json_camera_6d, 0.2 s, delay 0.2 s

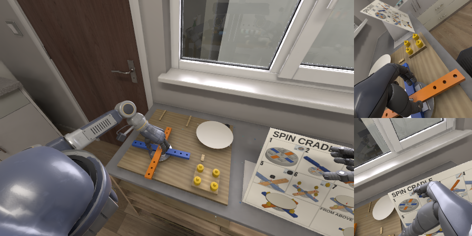R 377 107 335, -57 6 82, 77 -32 55, 96, tips 15 -12 123, 21 106 124, 4 106 125, -13 107 122, -28 104 102. L -93 148 652, 0 73 68, -97 -15 17, 44, tips 15 -17 124, 23 -76 125, 6 -76 125, -10 -41 65, -22 -40 58. Base. Head 29 43. Camera 644, 0 -73 -68
{"right": {"position": [0.377, 0.107, 0.335], "rotation": [-0.298, -0.945, -0.136, 0.768, -0.321, 0.555], "gripper": 0.096, "thumb": [0.015, -0.012, 0.123], "index": [0.021, 0.106, 0.124], "middle": [0.004, 0.106, 0.125], "ring": [-0.013, 0.107, 0.122], "little": [-0.028, 0.104, 0.102]}, "left": {"position": [-0.093, 0.148, 0.652], "rotation": [-0.229, 0.661, -0.714, -0.973, -0.155, 0.169], "gripper": 0.044, "thumb": [0.015, -0.017, 0.124], "index": [0.023, -0.076, 0.125], "middle": [0.006, -0.076, 0.125], "ring": [-0.010, -0.041, 0.065], "little": [-0.022, -0.040, 0.058]}, "base": [0.000, 0.000, 0.000], "head": [0.510, 0.745]}

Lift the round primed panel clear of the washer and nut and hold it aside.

{"right": {"position": [0.377, 0.107, 0.335], "rotation": [-0.298, -0.945, -0.136, 0.768, -0.322, 0.554], "gripper": 0.096, "thumb": [0.015, -0.012, 0.123], "index": [0.021, 0.106, 0.124], "middle": [0.004, 0.106, 0.125], "ring": [-0.013, 0.107, 0.122], "little": [-0.028, 0.104, 0.102]}, "left": {"position": [-0.093, 0.140, 0.642], "rotation": [-0.230, 0.660, -0.715, -0.973, -0.155, 0.170], "gripper": 0.044, "thumb": [0.015, -0.017, 0.124], "index": [0.023, -0.076, 0.125], "middle": [0.006, -0.077, 0.125], "ring": [-0.010, -0.040, 0.066], "little": [-0.021, -0.039, 0.060]}, "base": [0.000, 0.000, 0.000], "head": [0.510, 0.745]}
